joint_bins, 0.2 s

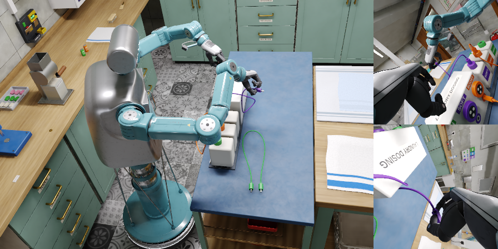R joints 91 27 -70 93 49 -77 4, 623 -112 1107, 39 -36 -85, 68 73 0, 4, tips 18 33 106, 19 60 107, 7 45 63. L joints 79 48 -54 114 81 -58 7, 502 97 1132, 19 -28 -94, -54 77 -34, 14, tips 17 -26 106, 17 -68 107, 6 -44 74. Torso joints 315. Base. Camera 215 -1290 2158, 4 72 -69, 97 -20 -15

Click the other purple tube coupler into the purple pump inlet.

128 128 128 128 128 128 128 0 128 128 128 128 128 128 128 128 128 128 128 128 128 127 128 129 39 128 128 128 128 128 128 128 128 128 128 137 169 109
